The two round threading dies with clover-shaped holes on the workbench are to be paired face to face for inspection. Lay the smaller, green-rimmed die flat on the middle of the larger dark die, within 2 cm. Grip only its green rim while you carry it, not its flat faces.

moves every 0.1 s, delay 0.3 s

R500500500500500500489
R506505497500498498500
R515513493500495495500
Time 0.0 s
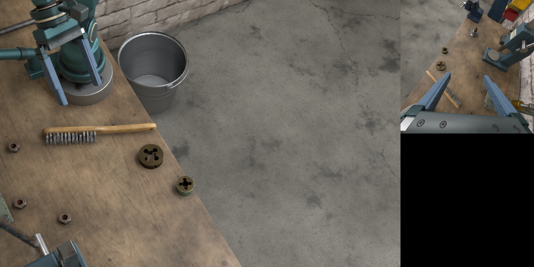C559 R467757418535576445435477427080

R528525488500491490500
R538534484499488487500
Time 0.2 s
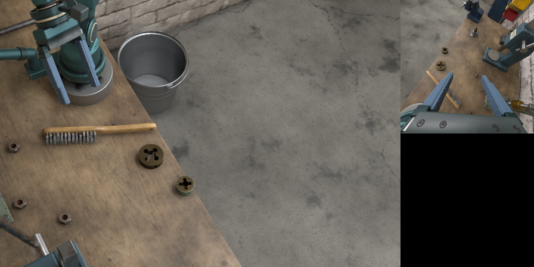C559 R467757418535576445435477427069

R545541482500487486500
R549543481501486487500
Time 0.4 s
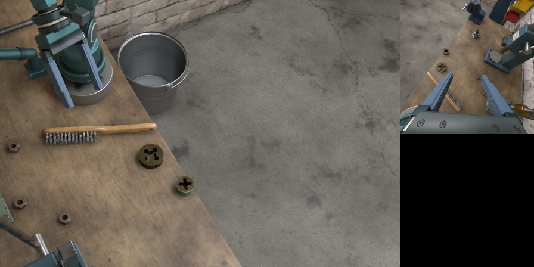C559 R469760417539575446437480425069

R550545482502486488500
R550545483502486490500
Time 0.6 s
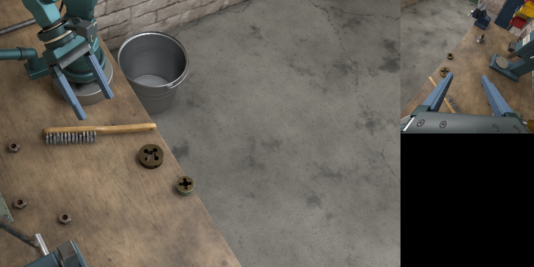C559 R476766414549571450441484421069

R549546484502487492500
R549547485503487494500
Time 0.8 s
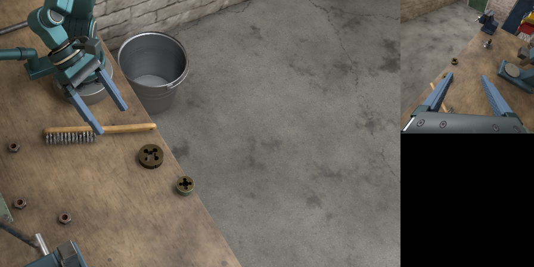C559 R485773411558568455447489416069

R548547485503488496500
R548548486502488497500
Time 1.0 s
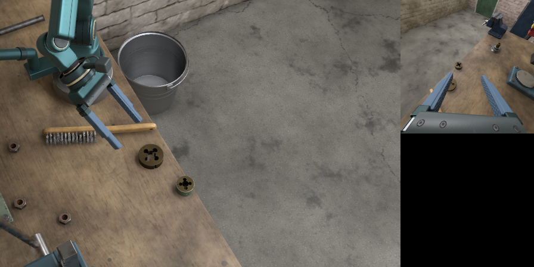C559 R493781408565565461453494412069

R543544487501490497500
R536538490501492498500
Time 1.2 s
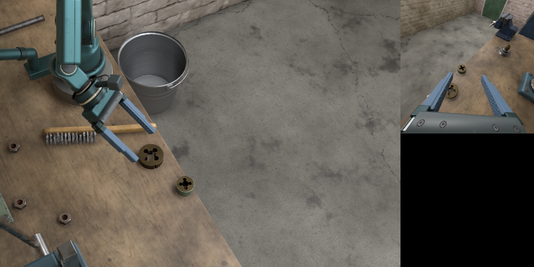C559 R501788406570563467460497408069

R527529492500494499500
R519520495500496499500
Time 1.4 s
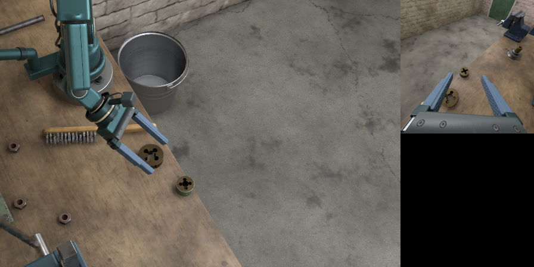C559 R509796404573563473466499406069

R512513496500497499500
R507507498
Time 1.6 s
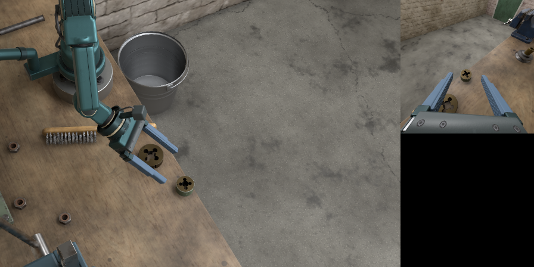C559 R515802403575562477470500404069

R504504499
hold
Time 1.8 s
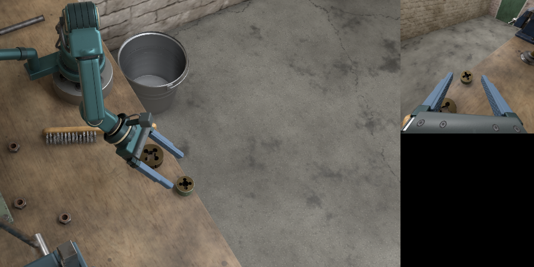C559 R518806402576562479473500404069

hold
hold
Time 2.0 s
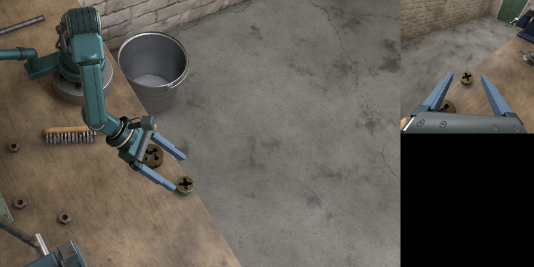C559 R519807402576562479474500404069

R506511498
R512522496
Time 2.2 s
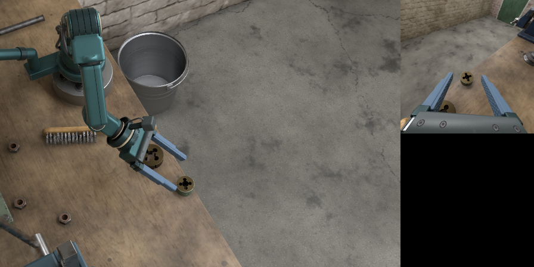C559 R519807402576561479474500404069

R515529495
R515529495
R512524496
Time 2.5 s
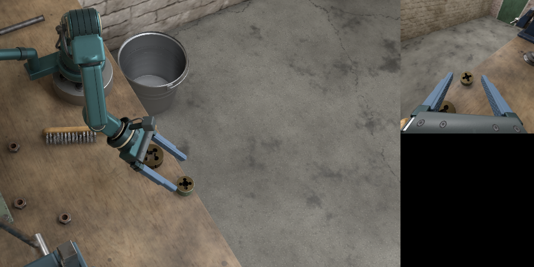C559 R520808402576561479474500404069

R509517497
R505510499
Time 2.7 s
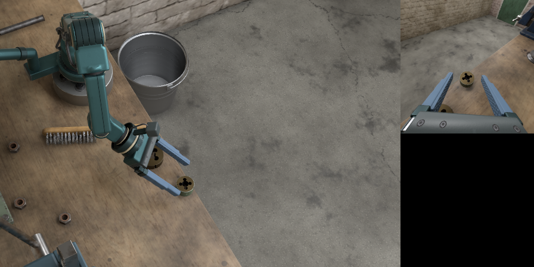C559 R522813401576561479474500404069

hold
hold
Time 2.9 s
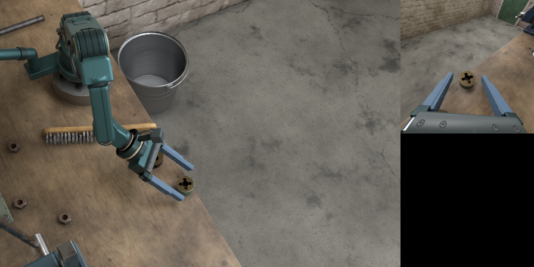C559 R525817400576561480474500404069

R500500500500500500462
hold
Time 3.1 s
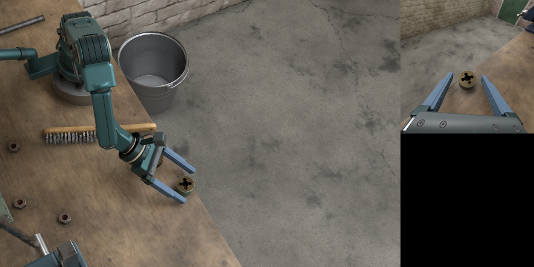C559 R526819400576561479474500404069

hold
hold
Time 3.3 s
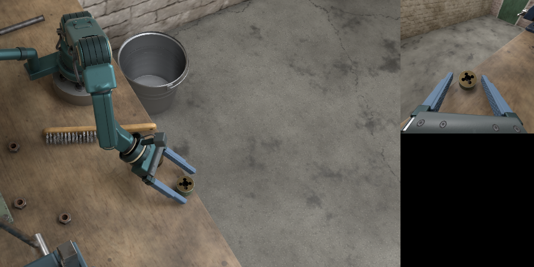C559 R526820400576561479474500404069

hold
hold
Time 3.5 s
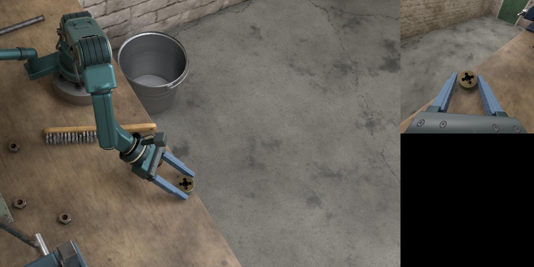C559 R526820400576561479474500404041

R497491503
R493480506
R487466513499500500500
R480458519
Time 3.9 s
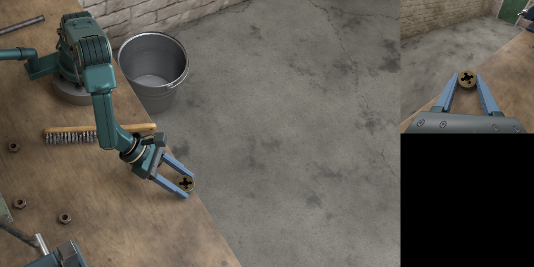C559 R526820400576561479474500404041

R472461528
R465472533
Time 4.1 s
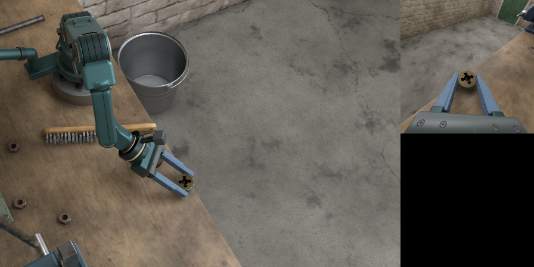C559 R525817401576562479474500404041

R465487534500499499500
R470500529
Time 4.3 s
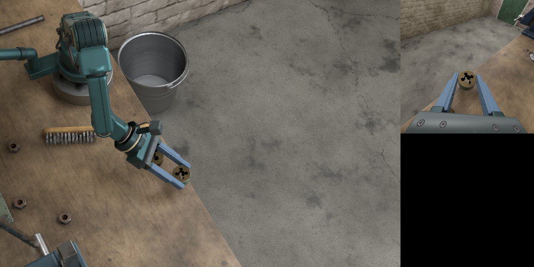C559 R522811403576562479473499404041

R478507522
R485509515501499500500
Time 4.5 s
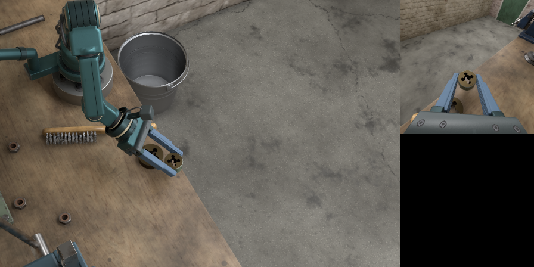C559 R516805408576561479473499404041

R491508509
R495506505
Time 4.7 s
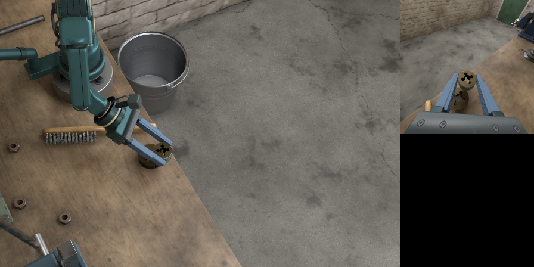C559 R511804413576561479474499403041

hold
hold
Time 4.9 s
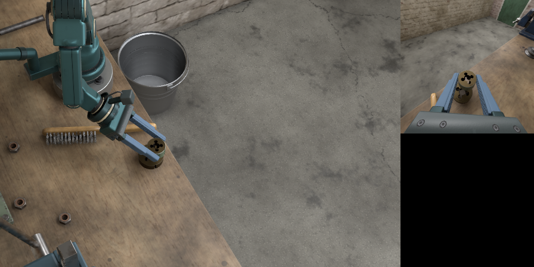C559 R508806416577561479474499403041

hold
hold
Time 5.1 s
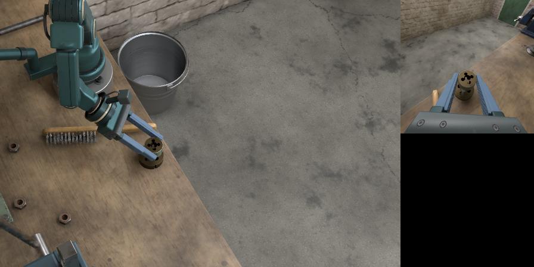C559 R507807417577561480475500403041

R499505503
R499511505500499500500
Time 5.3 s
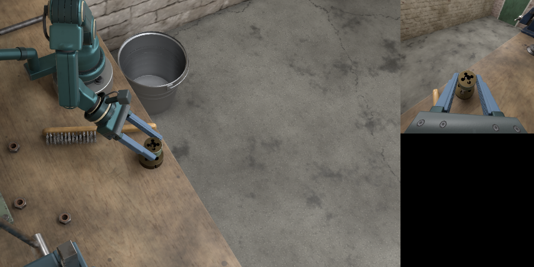C559 R506807417577561480475500403041

R498516505
R499517504
R499515502
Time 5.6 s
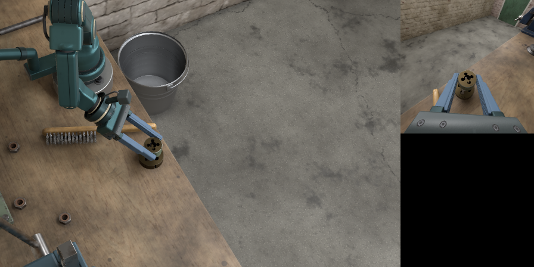C559 R506808417577561480475500403041

R500512501500500501500
R500509500
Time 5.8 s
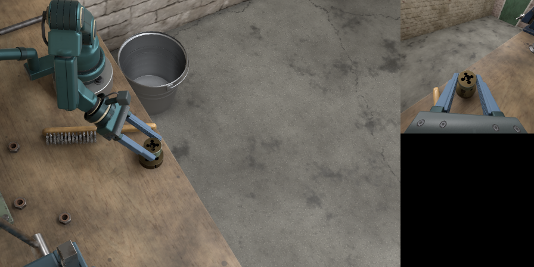C559 R506810418577561481475500403041

R500506500
hold
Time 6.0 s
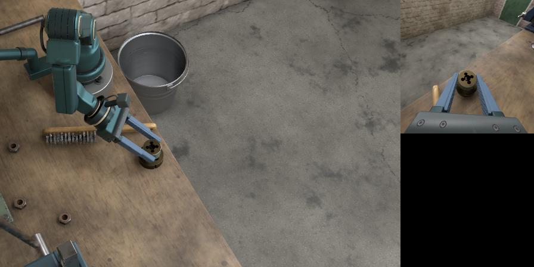C559 R506813419577561481476500403041

hold
hold
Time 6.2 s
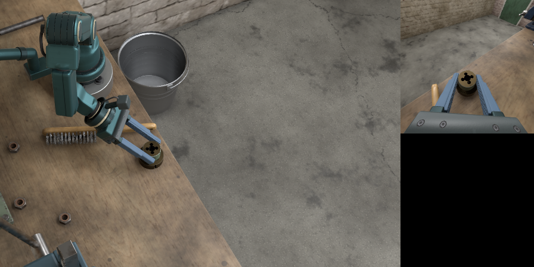C559 R506815419576562481475500403041

R500501500500500500528
hold
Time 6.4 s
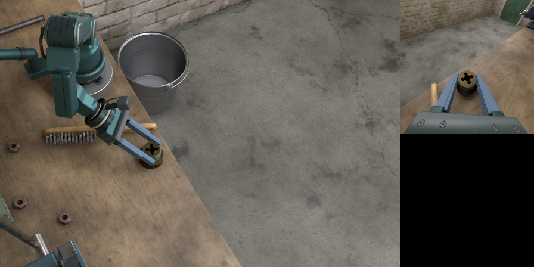C559 R506815419576562481476500403041

hold
hold
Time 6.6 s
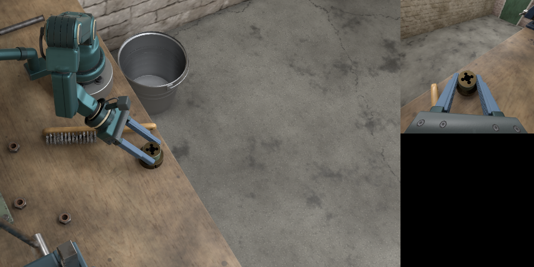C559 R506815419576561481475500403041

R499498500
R494490502
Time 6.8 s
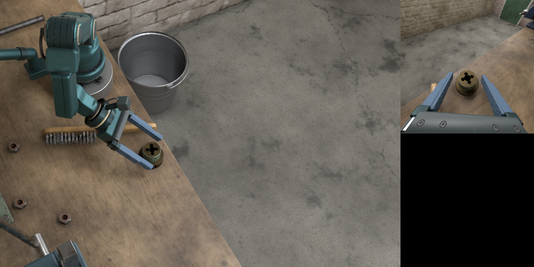C559 R506815419576561481475500403069

R489479503
R481464505
R475453507
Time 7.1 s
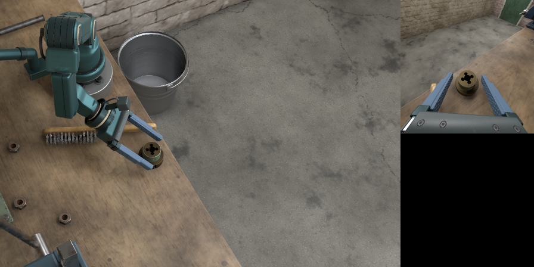C559 R506815419576561481475500403069

R474452508
R477459508
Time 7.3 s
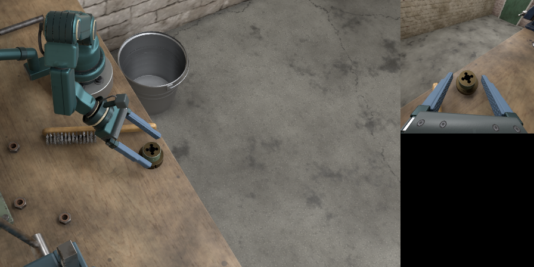C559 R504813419576561481475500403069

R485473505
hold
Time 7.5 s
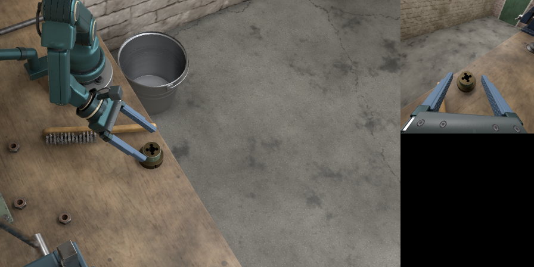C559 R501805420577561480475500403069

hold
hold
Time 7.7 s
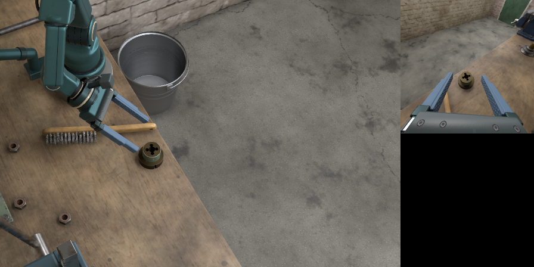C559 R496798421576561480475500403069

hold
hold
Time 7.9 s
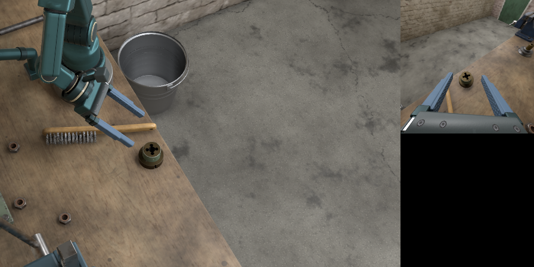C559 R495794422576562480475500403069

hold
hold
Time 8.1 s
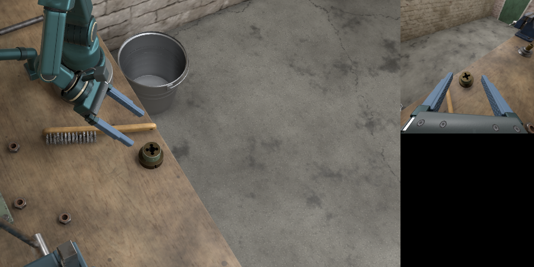C559 R495794422576562481475500403069

hold
hold
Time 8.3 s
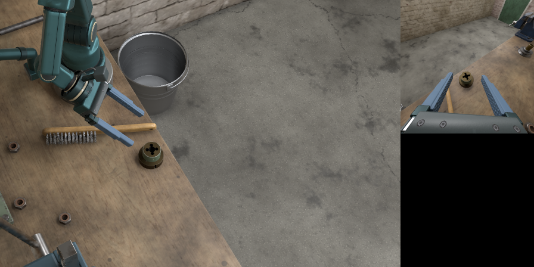C559 R495794422576562481475500403069

hold
hold
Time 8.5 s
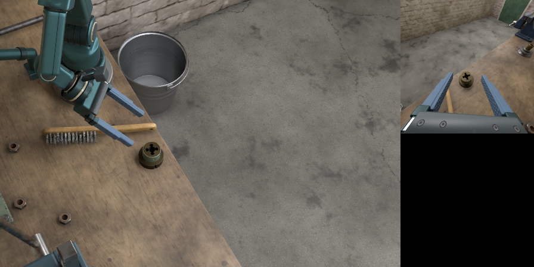C559 R495794422576561481475500403069

hold
hold
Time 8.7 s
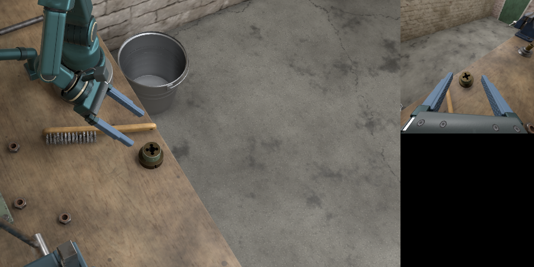C559 R495794422576561481475500403069

done
